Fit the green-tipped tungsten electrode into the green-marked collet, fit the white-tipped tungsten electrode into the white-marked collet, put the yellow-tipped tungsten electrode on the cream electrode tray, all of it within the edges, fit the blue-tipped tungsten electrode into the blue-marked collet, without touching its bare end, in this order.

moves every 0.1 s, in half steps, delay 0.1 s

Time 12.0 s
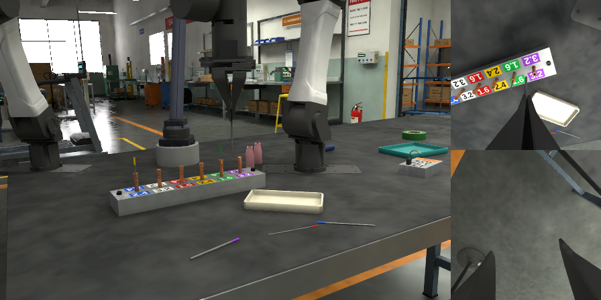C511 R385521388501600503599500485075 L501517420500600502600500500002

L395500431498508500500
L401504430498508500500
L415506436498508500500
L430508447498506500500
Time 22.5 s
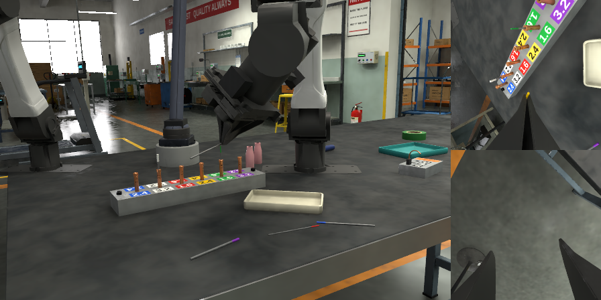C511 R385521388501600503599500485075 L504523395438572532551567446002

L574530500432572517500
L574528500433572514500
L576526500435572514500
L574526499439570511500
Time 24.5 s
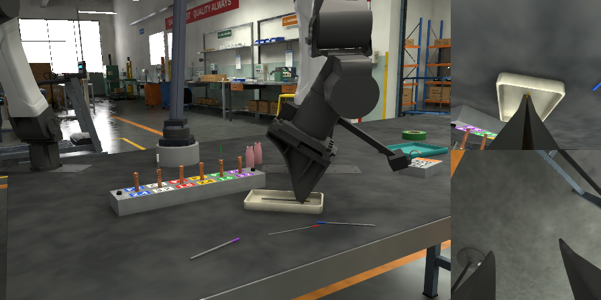C511 R385521388501600503599500485075 L529547393450584521474508404002

hold
L502506500500500500511
hold
hold
hold
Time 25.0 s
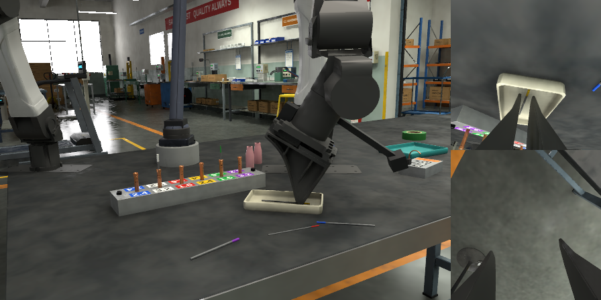C511 R385521388501600503599500485075 L529547393449584520474508404013

L504492499
L503466497498502499500
L503448495502492491509
L502442491514474480500
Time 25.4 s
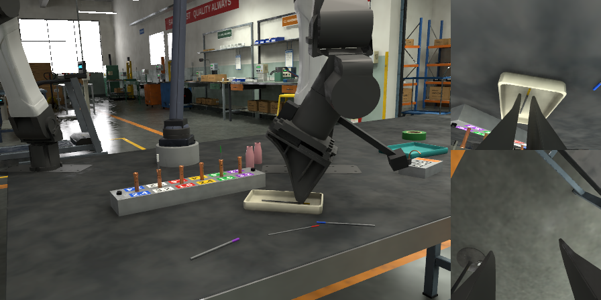C511 R385521388501600503599500485075 L529544393450584521474509404015

L501458487527454467500
L500476484533440457500
L502490481532428453500
L504498481529420452500
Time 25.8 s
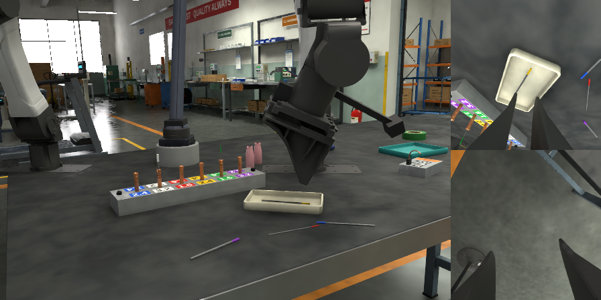C511 R385521388501600503599500485075 L529538391461590522504525403022

L504500481523414451500
L503502479519408452500
L503502479515404453500
L503502477511400454500
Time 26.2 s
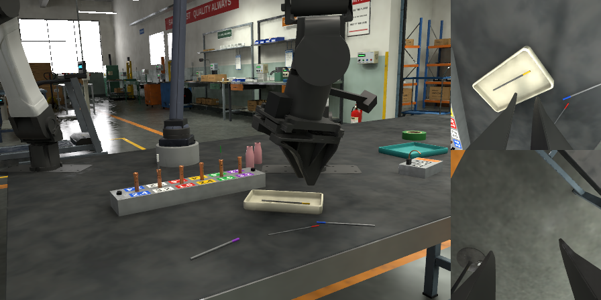C511 R385521388501600503599500485075 L530537388477595519558529424022

L504502474508396455500
L507502471502394456500
L507502471498392459500
L508502473492392461500
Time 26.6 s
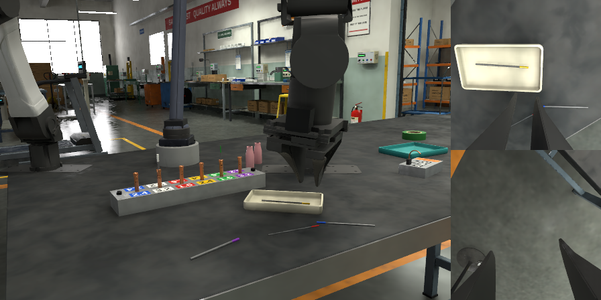C511 R385521388501600503599500485075 L531538384493599514596510475022

L508502475489392462500
L506502476485392463500
L506500474479394464500
L504500472475396465500
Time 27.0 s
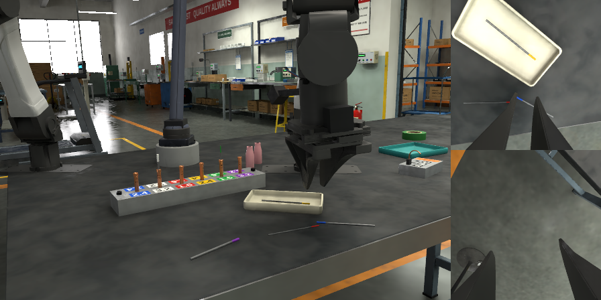C511 R385521388501600503599500485075 L532538380509599509592489538022

L506500476472398468500
L507502478468400469500
L507510480465408474500
L508526482466420477500
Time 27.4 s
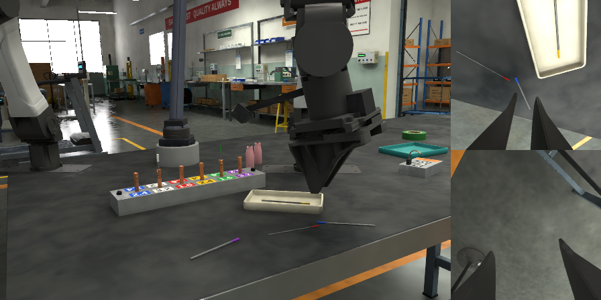C511 R385521388501600503599500485075 L533538376525597502551485585022

L507538488473440484500
L507544494485464489500
L506534499
L504522499
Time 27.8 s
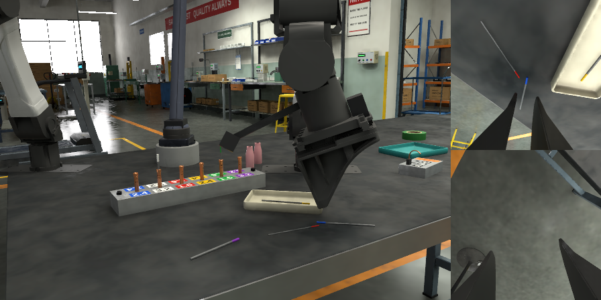C511 R385521388501600503599500485075 L534544374533594499519495598022

hold
hold
hold
L500516502
L502524501
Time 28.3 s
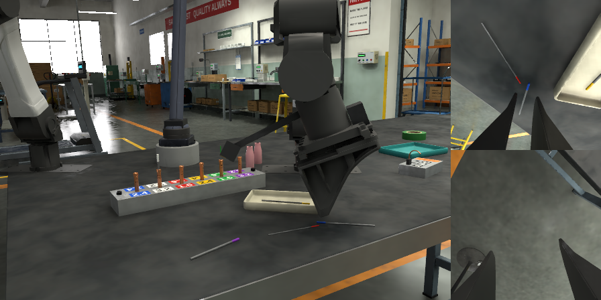C511 R385521388501600503599500485075 L534546374533594498518495598022

L502526501
L502522500
hold
L500510500
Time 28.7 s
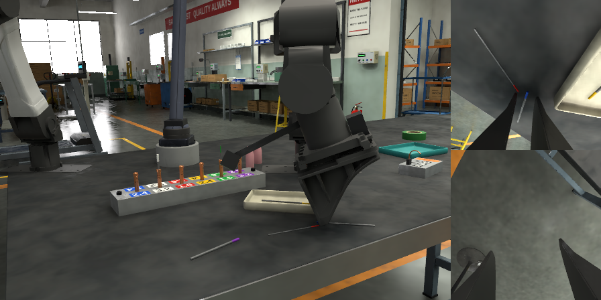C511 R385521388501600503599500485075 L535549374533594499518495598022

L500510500500500498500
hold
L502510500500500498479
hold
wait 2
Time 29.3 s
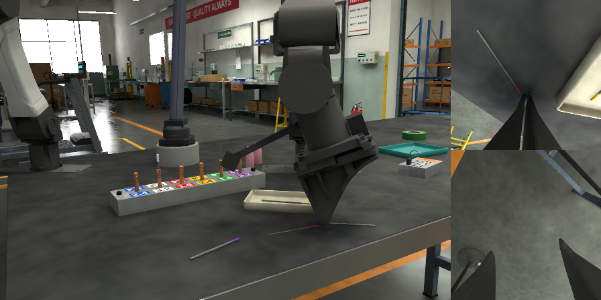C511 R385521388501600503599500485075 L534549374534594498519496598001

L503510503
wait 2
L500482502500498498500
L500452502500498500500
L492420502503500505500
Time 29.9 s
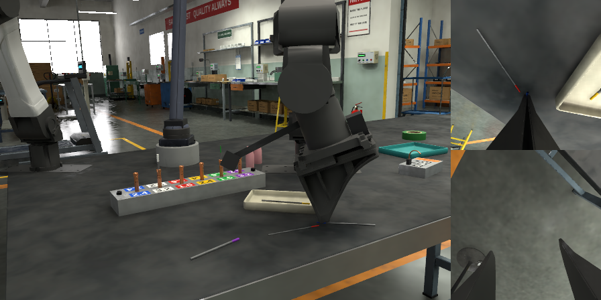C511 R385521388501600503599500485075 L535547374534594499518495598001

L478402501506502517500
L450402514519506537500
L423414531532508556500
L399430541538510573500
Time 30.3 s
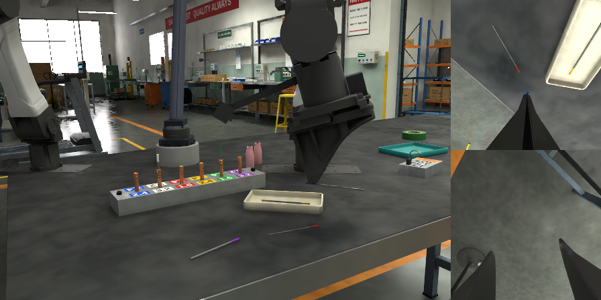C511 R385521388501600503599500485075 L527531377516598508522489597001

L381444543541508585500
L375450545541508591500
L374448541537508592500
L377444536533506593500
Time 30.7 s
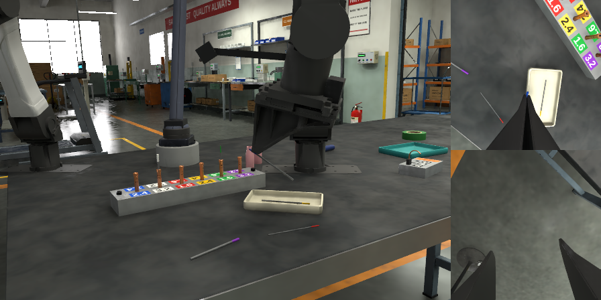C511 R385521388501600503599500485075 L507522385468589532536480591001

L381442529528502590500
L386444532525500587500
L394448530524500581500
L411460524521500569500
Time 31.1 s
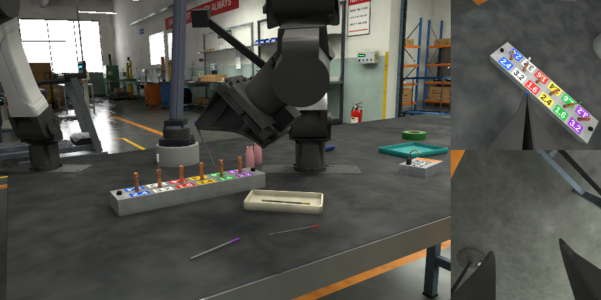C511 R385521388501600503599500485075 L487512390430556544546487588001

L428474516517500553500
L453496509513500536500
L474512504
L488516503504500509500
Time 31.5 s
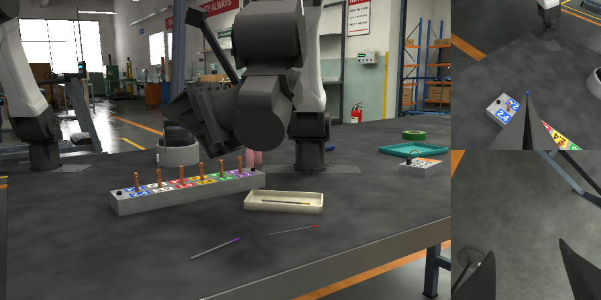C511 R385521388501600503599500485075 L478510392419533548548492587001

L496512501
L498506500
hold
L494502501
L481498505
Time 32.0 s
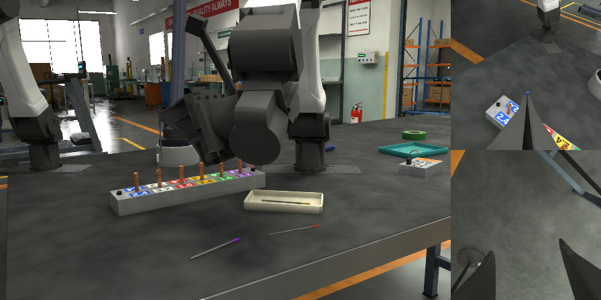C511 R385521388501600503599500485075 L477511392418531548549492587001

L463496509502500500500
L449500512
L447506511
L458520506502500500500
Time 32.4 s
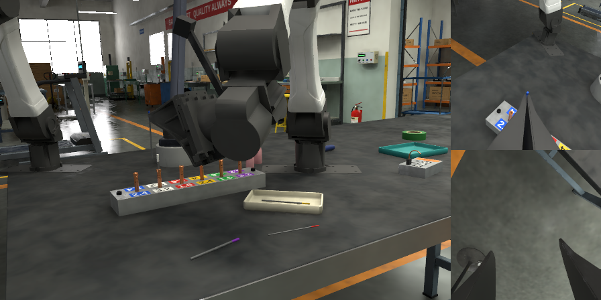C511 R385521388501600503599500485075 L471512394419531549549491587001

L476530502
L488526501
hold
hold
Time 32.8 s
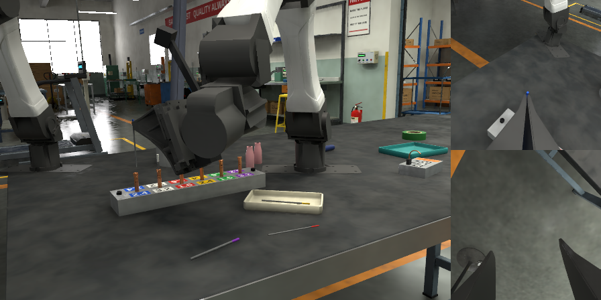C511 R385521388501600502599500485075 L467516394419532549549491587001

hold
L500500498502500501500
L499496496501500504500
L498494499499500504500
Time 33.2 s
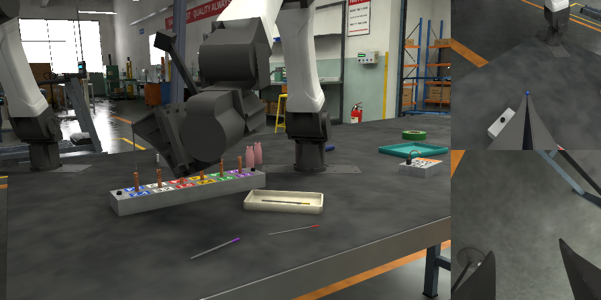C511 R385521388501600503599500485075 L467516394418531549549491587001

hold
hold
hold
L500500502495502503500
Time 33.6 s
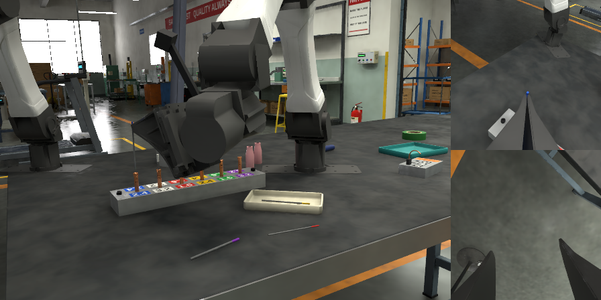C511 R385521388501600503599500485075 L467516394418531549549492587001

L501502504489504505500
L503502503
hold
hold
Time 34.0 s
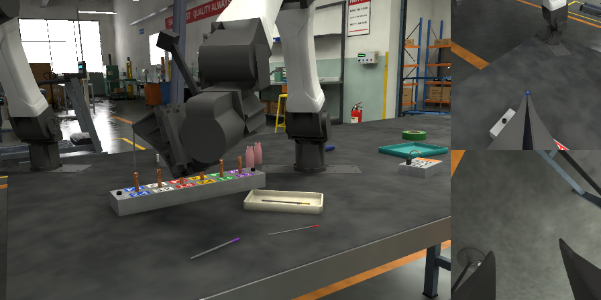C511 R385521388501600503599500485075 L467516394418531549550496586001

L498500500503498497500
L499500496509496496500
L501510496513496493500
L500518500511498495500
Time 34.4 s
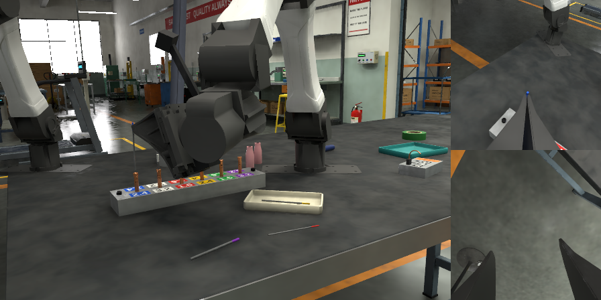C511 R385521388501600503599500485075 L467516394418531549549492587001

L500518500507500496500
hold
hold
hold
